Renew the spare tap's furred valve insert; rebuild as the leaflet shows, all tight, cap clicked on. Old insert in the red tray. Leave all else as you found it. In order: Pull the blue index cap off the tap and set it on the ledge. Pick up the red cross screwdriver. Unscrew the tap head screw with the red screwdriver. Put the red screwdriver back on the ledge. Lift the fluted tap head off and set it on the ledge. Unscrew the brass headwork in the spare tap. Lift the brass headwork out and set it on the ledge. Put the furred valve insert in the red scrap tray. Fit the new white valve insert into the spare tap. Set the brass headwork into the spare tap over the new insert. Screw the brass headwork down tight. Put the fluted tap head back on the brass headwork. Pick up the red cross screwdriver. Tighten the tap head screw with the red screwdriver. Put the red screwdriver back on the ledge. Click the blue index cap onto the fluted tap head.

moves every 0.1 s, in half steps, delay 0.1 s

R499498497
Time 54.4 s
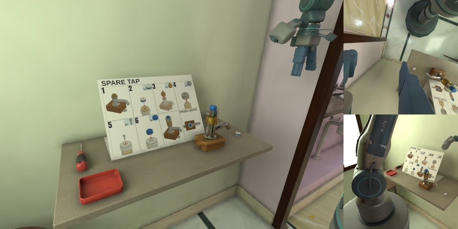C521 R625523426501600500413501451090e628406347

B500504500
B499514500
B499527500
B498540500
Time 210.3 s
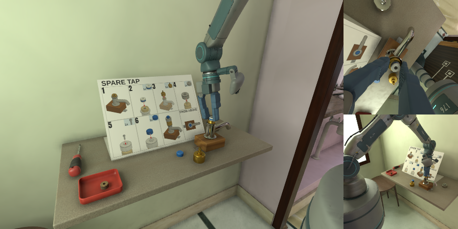C521 R543565406516597483570477432028e554438351

R500474490
R491472469504492505500
R479484443509480508500
R466508418514470515500
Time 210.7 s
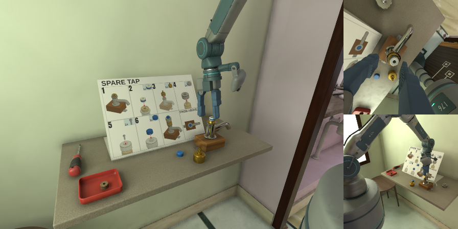C521 R542561403514598486573480434052e554434348

R458534402515466518500
R460560402512466518500
R465574416510470517500
R478570446507480512500
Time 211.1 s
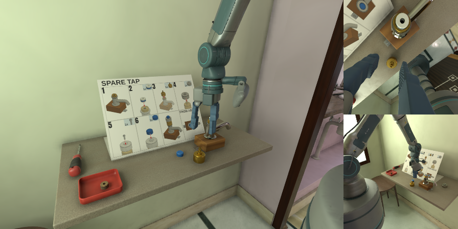C521 R534570384504600498588495453052e551426339

R490554471
R498528490499498503500
hold
hold
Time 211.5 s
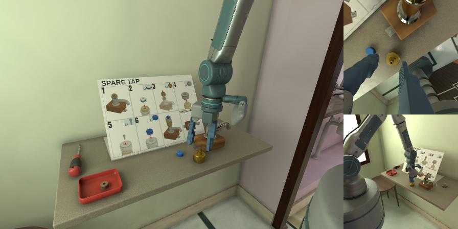C521 R532580379500600500591500459052e548430342

R501498497
hold
hold
hold
hold
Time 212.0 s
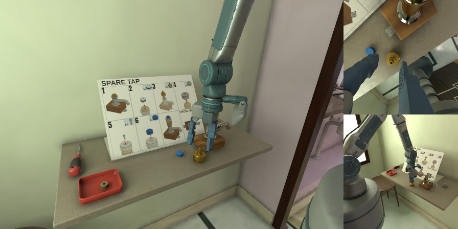C521 R532580378500600499591500458052e548430342

R499506498
R497518499
R500536500
R500546500
R501548497
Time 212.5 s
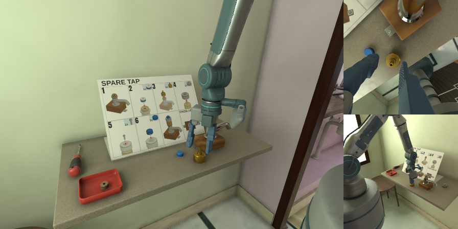C521 R532584379500600499591500458052e547433344

R499540498
R497526499503500501500
R496512500
hold
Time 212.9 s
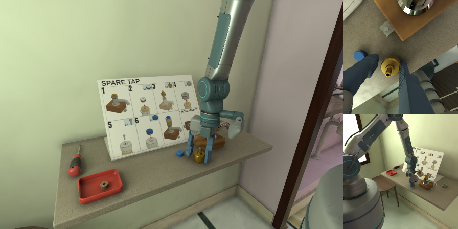C521 R531593379500600500591500458052e545440349

hold
hold
R500498500500500500460
R500498500500500500460
R501498497500500500460
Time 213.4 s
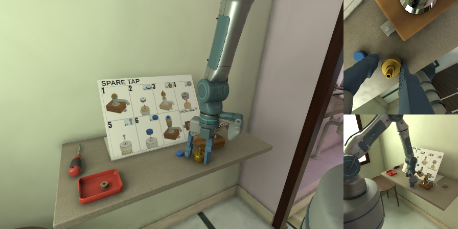C521 R531593379500600500591500458052e544440349

R501498497500500500460
R501498497500500500490
R499498498500500500490
R499498498500500500490
hold
R502498499
hold
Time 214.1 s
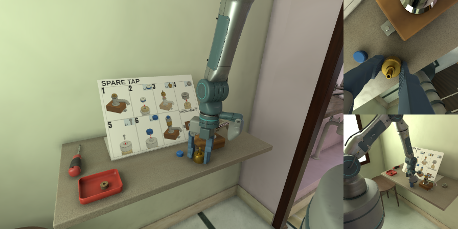C521 R531593379500600500591500458041e544440349

hold
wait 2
R501482497
R503464501
R508436512
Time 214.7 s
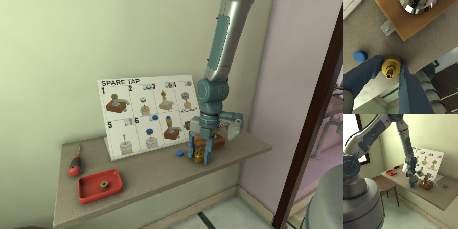C521 R531593379500600500591500458041e545440348

R514414525500498500500
R523396540
R531394549500498500500
R536402556500498500500
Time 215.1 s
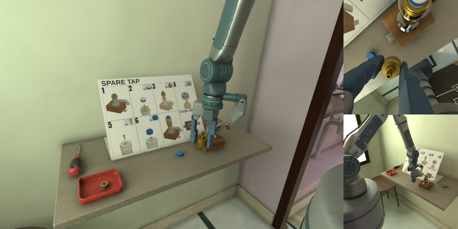C521 R534576384500600500591500459041e551429342

R534414557500496500500
R528442547
R520470531
R510490513
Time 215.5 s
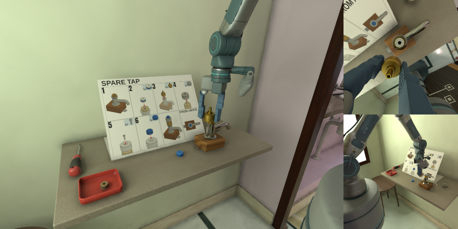C521 R541559395499600500592501461041e559422337

hold
R499498498
hold
hold
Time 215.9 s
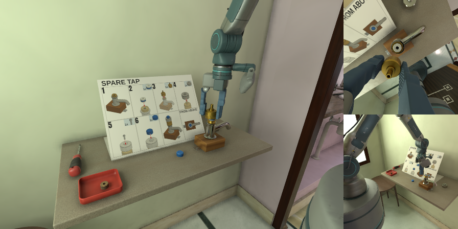C521 R542559397500600500592500461041e559422338

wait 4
R507500517
R515502535
R519504544
R518504538
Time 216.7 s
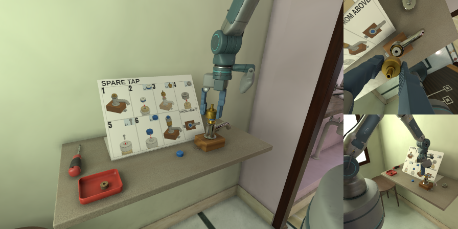C521 R543559401500600500592500461041e560424340

R511506521
R504508505
R499510498
R498512496
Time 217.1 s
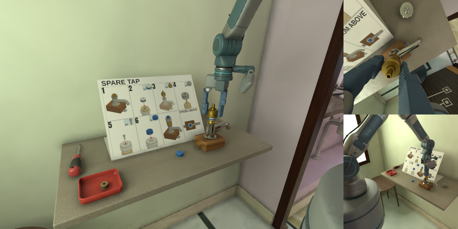C521 R546561407500600500592500461041e561427344

R499514498
R499514498
R499512498
R501512497
